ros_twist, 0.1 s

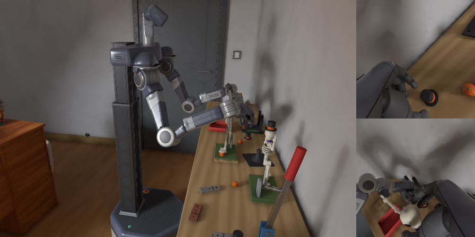R 497 -114 263, -39 83 -41, 91 42 0, 50, tips 15 14 125, 24 79 126, 6 79 126, -10 41 66, -21 40 59. L 604 127 88, -1 0 -100, -98 20 1, 28, tips 15 -17 124, 15 -77 126, 6 -43 74, -10 -40 66, -21 -39 60. Base. Camera 434 -1328 648, -16 92 -35, 98 18 1

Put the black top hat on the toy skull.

right_twist: {linear: {x: 0.000, y: 0.000, z: 0.000}, angular: {x: 0.00, y: 0.00, z: 0.00}}
right_gripper: {position: 0.051}
right_thumb: {thumb_x: 0.000, thumb_y: 0.000, thumb_z: 0.000}
right_index: {index_x: 0.000, index_y: 0.000, index_z: 0.000}
right_middle: {middle_x: 0.000, middle_y: 0.000, middle_z: 0.000}
right_ring: {ring_x: 0.000, ring_y: 0.000, ring_z: 0.000}
right_little: {little_x: -0.004, little_y: -0.010, little_z: 0.008}
left_twist: {linear: {x: 0.067, y: -0.008, z: -0.051}, angular: {x: 0.00, y: 0.00, z: 0.00}}
left_gripper: {position: 0.028}
left_thumb: {thumb_x: 0.000, thumb_y: 0.000, thumb_z: 0.000}
left_index: {index_x: 0.000, index_y: 0.000, index_z: 0.000}
left_middle: {middle_x: 0.000, middle_y: 0.000, middle_z: 0.000}
left_ring: {ring_x: 0.000, ring_y: 0.000, ring_z: 0.000}
left_little: {little_x: 0.000, little_y: 0.000, little_z: 0.000}
cmd_vel: {linear: {x: 0.000, y: 0.000}, angular: {z: 0.00}}
